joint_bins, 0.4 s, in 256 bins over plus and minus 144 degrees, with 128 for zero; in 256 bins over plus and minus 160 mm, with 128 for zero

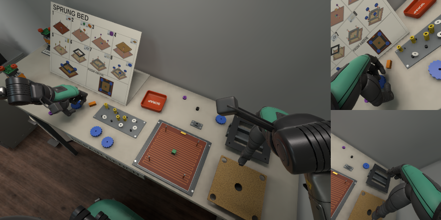R joints 77 56 -36 115 -115 103 -139, 494 -245 240, 0 0 -100, 100 0 0, 96, tips 15 -12 123, 21 106 124, 4 106 125, -13 107 122, -28 104 102. L joints 75 98 -78 137 56 -56 52, 403 319 30, -1 0 -100, -100 -3 1, 13, tips 17 -27 106, 17 -67 107, 7 -43 74, -9 -40 66, -21 -39 59. Torso joints 251. Base. Camera 240 -152 603, 49 26 -83, 52 -85 4

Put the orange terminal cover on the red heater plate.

128 128 128 128 128 128 128 255 128 128 128 128 128 128 128 128 128 128 128 128 128 128 128 128 122 129 128 121 116 145 34 128 128 128 128 128 128 128 128 128 128 128 128 128 128 128 128 128 128 128
